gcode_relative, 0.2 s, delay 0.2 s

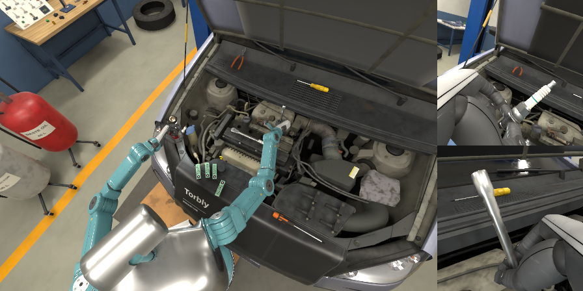R 529 -808 941, 73 -26 -63, -20 -97 16, 0, tips 16 38 124, 17 50 125, 6 44 65. L 535 -234 1168, -20 -86 -46, -96 26 -6, 2, tips 18 -34 106, 19 -57 108, 7 -45 63. Base. Camera -35 -241 2006, 46 -13 -88, -38 -92 -7

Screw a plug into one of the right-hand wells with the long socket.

T1 G91 G1 X-36.9 Y15.6 Z1.7 A-2.0 B-4.9 C0.6 S0.0
T1 M100 (index) -0.1 -1.9 -0.6
T1 M100 (middle) 0.0 1.0 -2.5
T2 G91 G1 X0.0 Y0.0 Z0.0 A0.0 B0.0 C0.0 S0.0
